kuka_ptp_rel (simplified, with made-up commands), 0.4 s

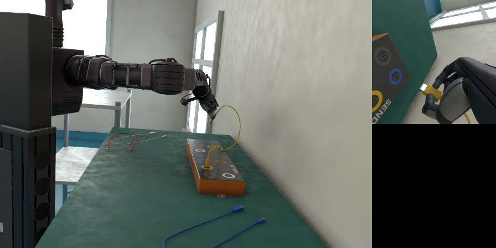R joints 77 106 -79 118 68 -42 -18, 404 -475 149, 29 -51 -81, 87 49 0, 4, tips 16 28 91, 15 52 92, 6 38 53, -9 35 47, -18 35 42. Torso joints 587. Base. Camera -811 -905 376, 89 40 -20, 42 -90 9

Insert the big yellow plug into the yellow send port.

PTP_REL {A1 6.85, A2 4.16, A3 -19.24, A4 8.29, A5 -44.28, A6 4.39, A7 23.71}
GRIP(0.0)
SET_torso({t1 1.3})
